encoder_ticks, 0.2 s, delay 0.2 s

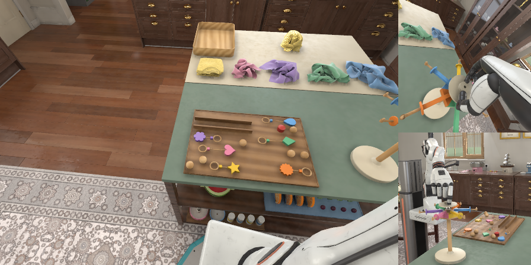R joints 42 16 85 -10 48 -16, 584 -441 1079, 2 -1 -100, 77 -64 2, 16, tips 24 39 154, 25 88 156, 9 64 89, -14 61 79, -31 59 73. Torso joints 449. Base. Camera 14 173 1514, 60 15 -79, 25 -97 0
2529,2228,3011,1930,2594,1865,16,24,39,154,25,88,156,9,64,89,-14,61,79,-31,59,73,449,0,0,2048

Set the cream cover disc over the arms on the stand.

2529,2231,3034,1940,2563,1871,1,25,53,149,27,73,149,9,63,89,-15,61,79,-30,59,73,449,0,0,2048
